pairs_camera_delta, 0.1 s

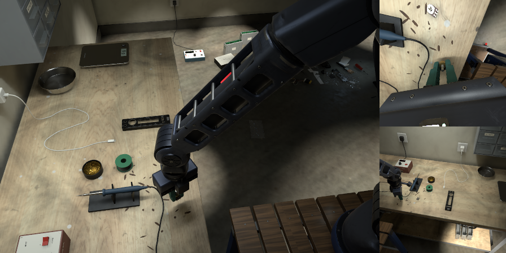R -37 194 860, 0 67 74, 85 -40 36, 15. Camera 823, 0 -67 -74

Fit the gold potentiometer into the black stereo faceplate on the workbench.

position x=-12 y=-48 z=+42 rotation rx=+0.0 ry=+8.4 rz=+9.2 grip=-8
